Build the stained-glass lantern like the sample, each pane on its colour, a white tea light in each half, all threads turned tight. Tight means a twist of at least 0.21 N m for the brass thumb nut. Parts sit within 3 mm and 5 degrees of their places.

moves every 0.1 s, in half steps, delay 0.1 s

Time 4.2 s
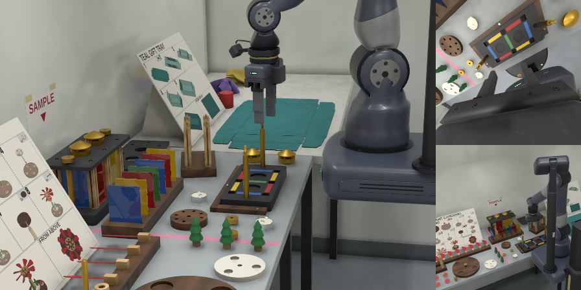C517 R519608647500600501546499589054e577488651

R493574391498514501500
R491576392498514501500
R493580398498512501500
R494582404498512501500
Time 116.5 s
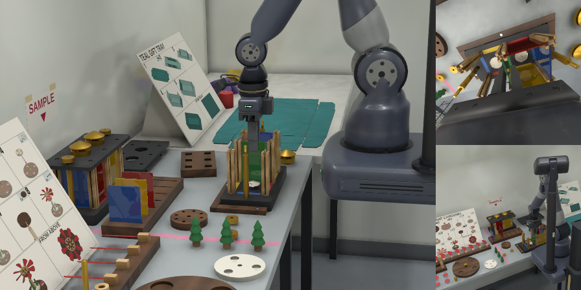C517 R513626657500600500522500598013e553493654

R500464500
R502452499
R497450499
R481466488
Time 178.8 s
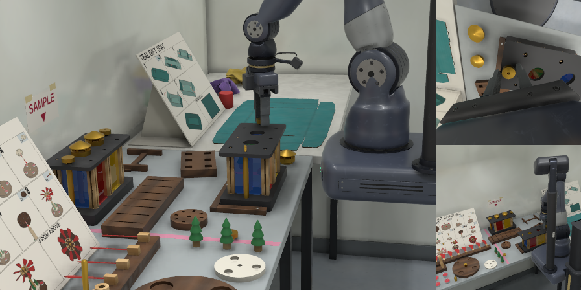C517 R519618683499600500537501407035e564491661

R500498500500384500500
R500500500500382500500
R501500502500380500500
R501500502501380502500
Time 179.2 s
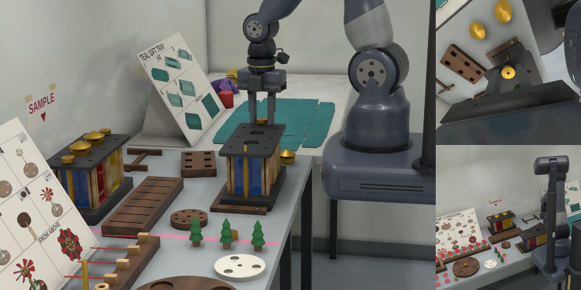C517 R519618683499600500595501469035e564491661

R500500500501382502500
R502500499502380499500
R500500500502380499500
R500500500500384500500
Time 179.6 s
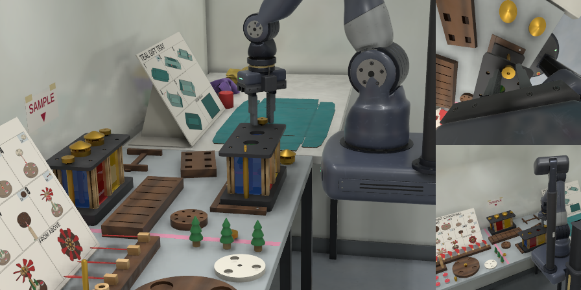C517 R519618683499600501583500556035e564491661

R501498502500384500500
R501498502500384500500
R500500500500380500500
R502500499500380500500
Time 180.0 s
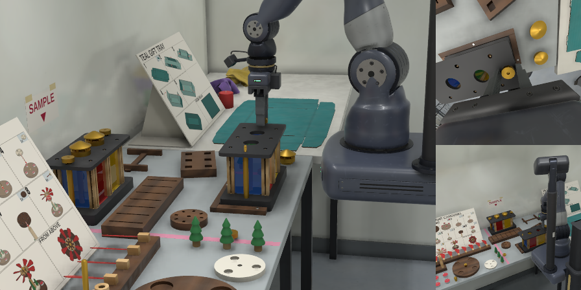C517 R519618683499600500510500599035e564490661

R502500499500382500500
R501500502500382500500
R501500502500380500500
R500500500501382502500
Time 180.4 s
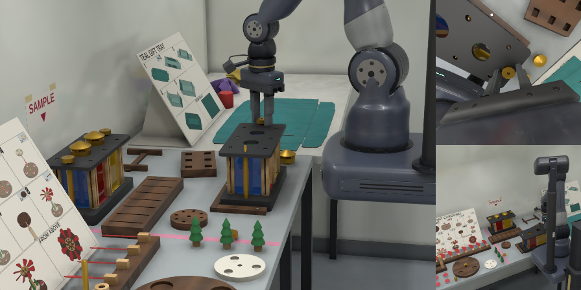C517 R519618683499600500429500571035e564491661

R502500499501382502500
R502498499502380499500
R501498502502380499500
R500500500500386500500
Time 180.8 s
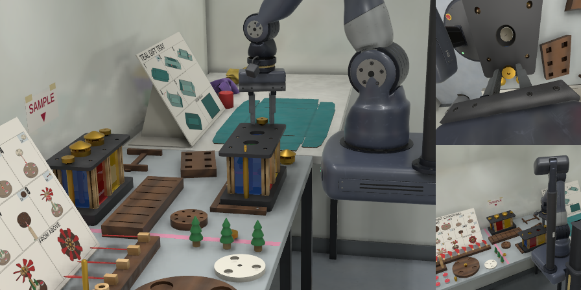C517 R519618683500600500401500489035e564491661

R500500500500402500500
R500500500500424500487
R501500502501458502500
R501500502500492500500
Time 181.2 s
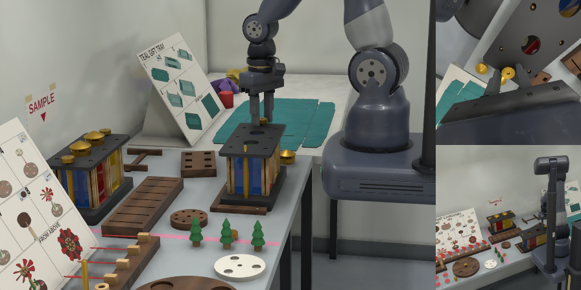C517 R519618683500600500433500426033e564491661

R500500500500528500500
R500500500498558501500
R502500499498588501494
R502500499500610500500
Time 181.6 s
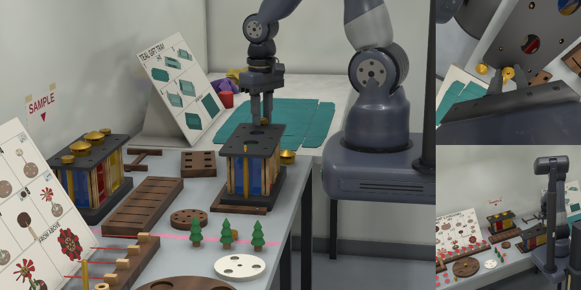C517 R519618683499600500422500437027e564491661

R502500499500614500500
R500500500500618500500
R500500500498618501500
R500500500498616501500
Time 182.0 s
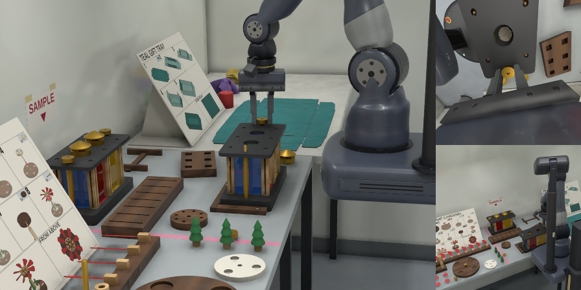C517 R519618683499600501401499517027e564491661

R500500500500618500500
R500500500500620500500
R500500500498620501500
R500500500498620501500
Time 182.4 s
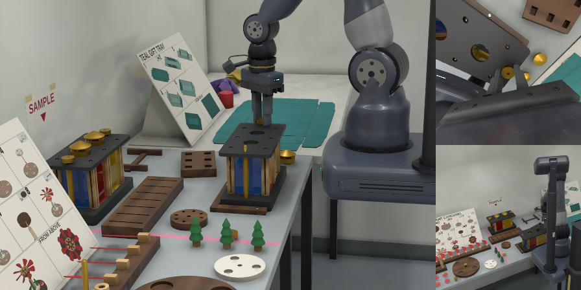C517 R519618683499600501450499587027e564491661

R500500500498620501500
R500500500500618500500
R500500500498618501500
R500500500498620501500
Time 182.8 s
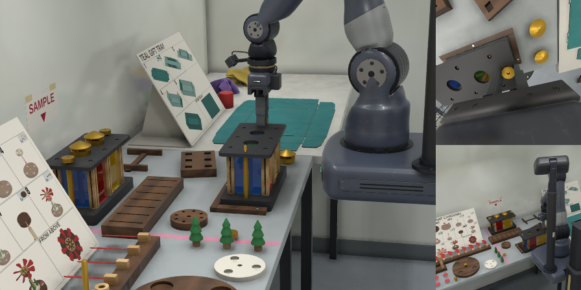C517 R519618683499600501536500593027e564491661

R501500502498618501500
R501500502498618501500
R501500502498618501500
R501500502500618500500
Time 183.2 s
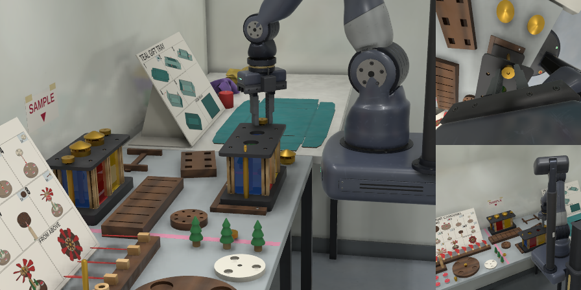C517 R519618683499600500595501531027e564491661

R501500502500620500500
R501500502500618500500
R501500502500620500500
R501500502500620500500
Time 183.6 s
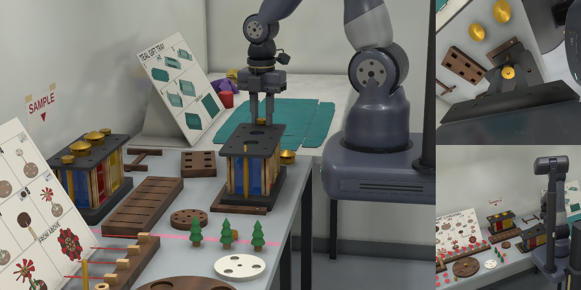C517 R519618683499600500584501446027e564491661

R501500502500618500500
R501500502498614501500
R503500501498600501500
R503498501500576500500
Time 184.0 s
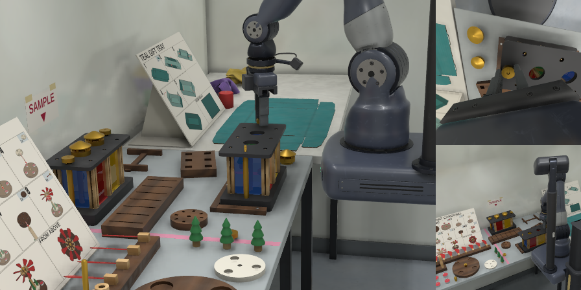C517 R519618683499600500512500401027e564491661

R503498501500544500500
hold
hold
hold
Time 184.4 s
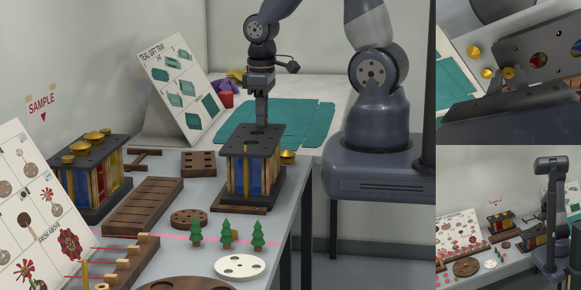C517 R519618683499600500475500403027e564491661

R502498499500470500510
R500498500500436500508
R500500500500410500500
R501500502502392499500
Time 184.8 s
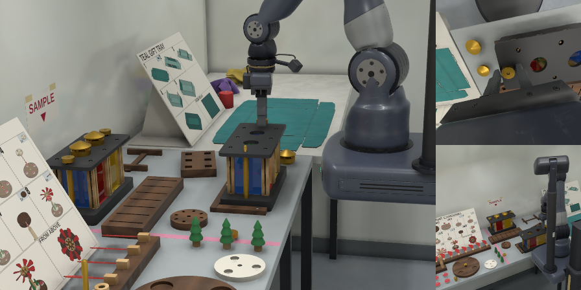C517 R519618683499600500498500400035e564491661

R501500502502384499500
R500500500500382500500
R500500500500380500500
R502500499500380500500
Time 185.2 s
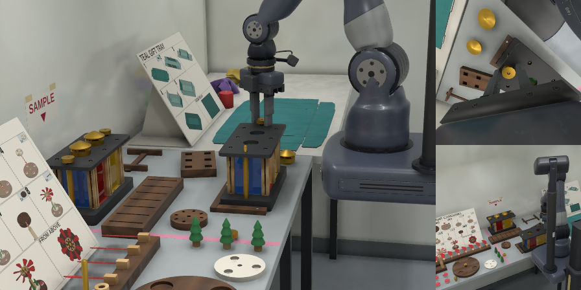C517 R519618683499600501573501432035e564491661

R502500499500382500500
R500498500500384500500
R501498502500380500500
R501500502500382500500
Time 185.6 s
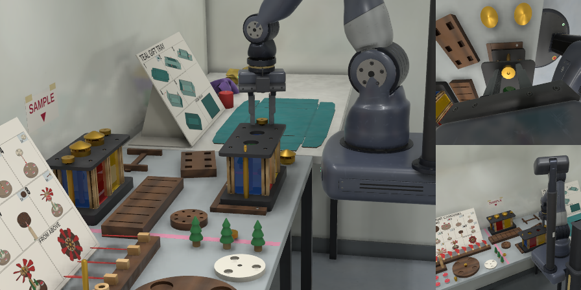C517 R519618683499600500599501514035e564491661

R500500500500382500500
R500500500500382500500
R502500499500380500500
R503500501500382500500
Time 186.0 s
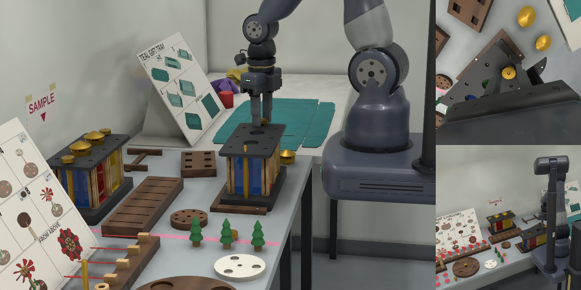C517 R519618683499600500552500586035e564491661

R500500500501384502500
R500498500501384502500
R500498500502384499500
R501500502502380499500
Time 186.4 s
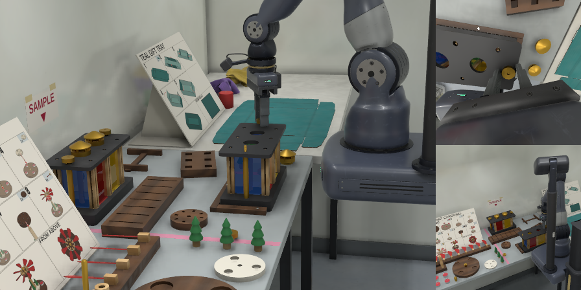C517 R519618683499600500467500595035e564491661

R501500502500382500500
R502500499500380500500
R502500499500380500500
R500500500500384500500
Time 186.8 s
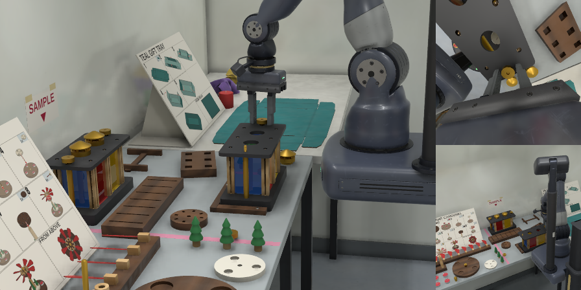C517 R519618683499600500406499533035e564491661

R501500502501382502500
R501498502501382502500
R500498500500402500500
R500500500500424500487
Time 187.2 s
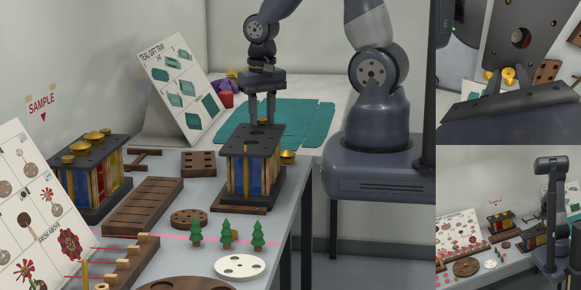C517 R519618683499600500414499449035e564491661

R500500500500458500500
R503500501500492500500
R500500500500528500500
R500500500500558500500
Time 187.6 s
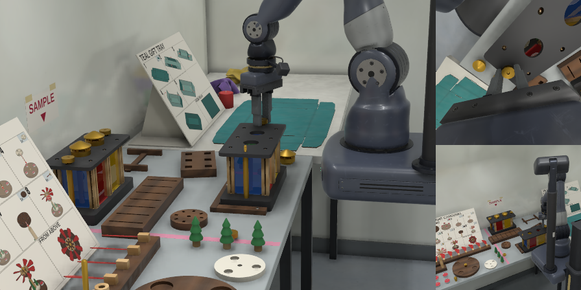C517 R519618683499600500436500423027e564491661

R500500500500588500494
R500500500500606500500
R500500500500614500500
R500500500500620500500
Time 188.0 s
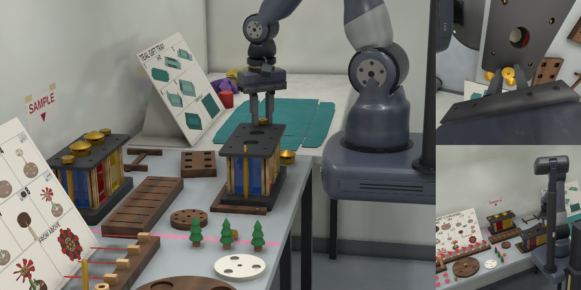C517 R519618683499600500404499472027e564491661

R500500500500620500500
R500500500500618500500
R500500500498620501500
R500500500498618501500
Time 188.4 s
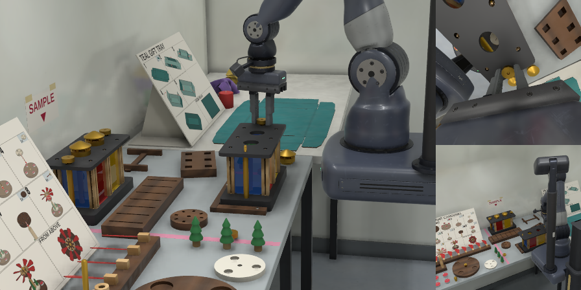C517 R519618683499600501418499558027e564491661

R500500500500618500500
R500500500500618500500
R500500500498618501500
R500500500498620501500
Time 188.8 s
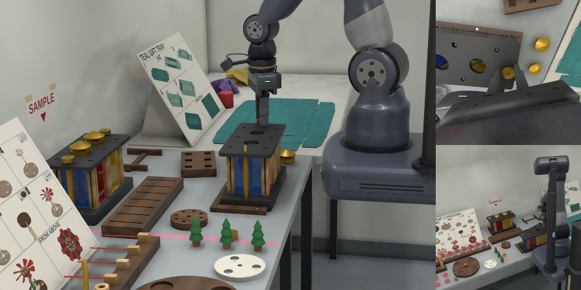C517 R519618683499600501492499600027e564491661

R500500500498620501500
R500500500498618501500
R500500500498618501500
R500500500498618501500
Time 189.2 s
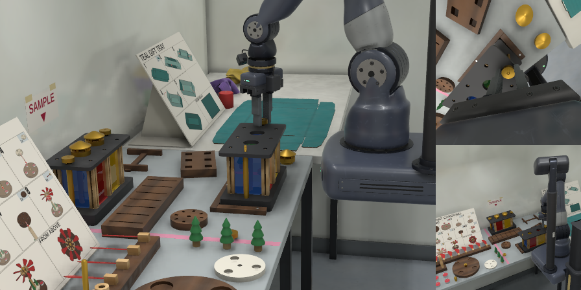C517 R519618683499600501573500569027e564491661

R500500500498618501500
R500500500498618501500
R500500500500618500500
R500500500500618500500
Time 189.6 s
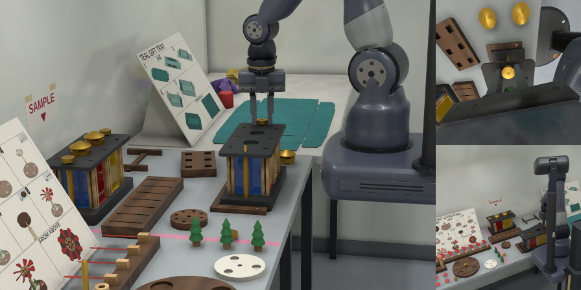C517 R519618683499600500599501487027e564491661

R500500500500620500500
R500500500500616500500
R500500500500618500500
R500500500498614501500
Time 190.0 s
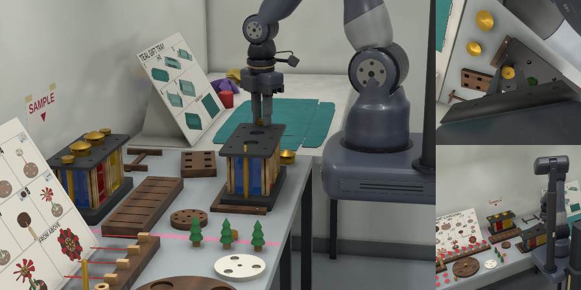C517 R519618683500600501552501415027e563491661

R500500500498598501500
R500500500500578500500
R500500500500542500500
R500500500500514500500
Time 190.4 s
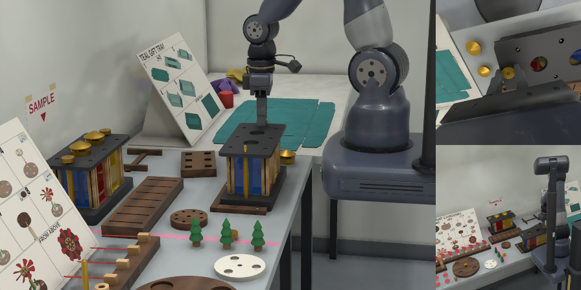C517 R519618683499600500482500402027e564491661

hold
hold
R500500500500472500510
R500500500500440500508
